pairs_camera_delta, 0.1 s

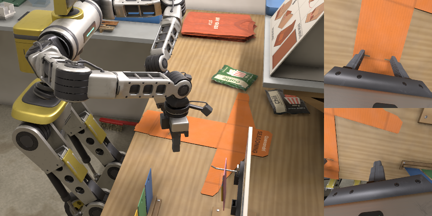R 41 114 1396, 0 84 54, 16 53 -83, 0. L 46 35 1656, 31 85 42, -31 50 -81, 74. Base. Camera 950, 1 -85 -53

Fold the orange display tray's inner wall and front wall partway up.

R: position x=+0 y=-1 z=+0 grip=+1 | L: position x=+2 y=+18 z=+11 rotation rx=-0.1 ry=+0.0 rz=+0.0 | base forward=+0 left=+0 turn_left=+0.0
